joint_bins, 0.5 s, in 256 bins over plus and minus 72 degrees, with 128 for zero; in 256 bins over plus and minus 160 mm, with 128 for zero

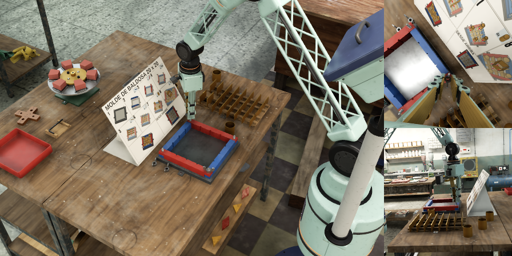R joints 8 39 109 0 32 -54, 754 -104 99, 0 0 -100, 72 -70 0, 20. Torso joints 166. Base. Camera -55 1171 1403, 39 -62 -68, -85 -53 0

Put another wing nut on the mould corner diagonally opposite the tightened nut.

128 130 129 128 126 128 13 128 128 128 128
